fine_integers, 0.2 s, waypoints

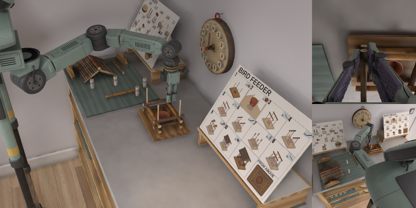R 816 -143 86, 0 0 -100, -3 -100 0, 14. Base. Camera 233 -1357 982, 32 76 -57, 92 -38 1
81603,-14257,8582,31401,-489,-29,1444,0,0,0

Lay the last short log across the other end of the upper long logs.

81609,-14264,8577,31401,-484,-9,2944,-2,6,0
